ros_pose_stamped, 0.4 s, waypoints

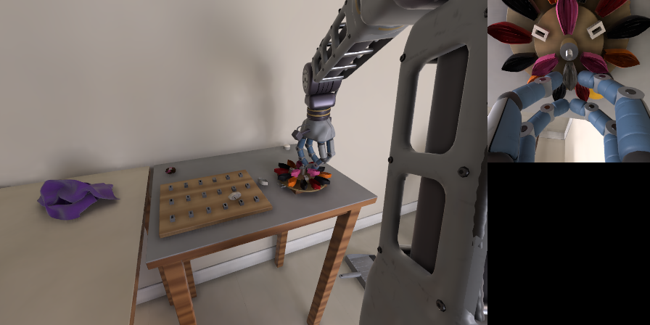R 773 -230 53, 4 -15 -99, 97 25 0, 16, tips 18 -14 146, 18 18 146, -18 8 143, -18 -7 143. Base. Head -19 28. Camera 327 160 344, 83 -29 -47, -33 -94 0
pose: {position: {x: 0.7728, y: -0.2299, z: 0.0532}, orientation: {x: 0.611, y: 0.788, z: -0.047, w: 0.062}}
gripper: {position: 0.0158}
thumb: {thumb_x: 0.0183, thumb_y: -0.0138, thumb_z: 0.1462}
index: {index_x: 0.0184, index_y: 0.0181, index_z: 0.1463}
middle: {middle_x: -0.0184, middle_y: 0.0078, middle_z: 0.1434}
ring: {ring_x: -0.0184, ring_y: -0.0069, ring_z: 0.1432}
base: {forward: 0.0000, left: 0.0000, turn_left: 0.000}
head: {pan: -0.334, tilt: 0.489}

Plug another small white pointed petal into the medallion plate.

pose: {position: {x: 0.7716, y: -0.2267, z: 0.0714}, orientation: {x: 0.604, y: 0.794, z: -0.044, w: 0.057}}
gripper: {position: 0.0231}
thumb: {thumb_x: 0.0183, thumb_y: -0.0173, thumb_z: 0.1465}
index: {index_x: 0.0184, index_y: 0.0209, index_z: 0.1463}
middle: {middle_x: -0.0184, middle_y: 0.0145, middle_z: 0.1454}
ring: {ring_x: -0.0184, ring_y: -0.0148, ring_z: 0.1453}
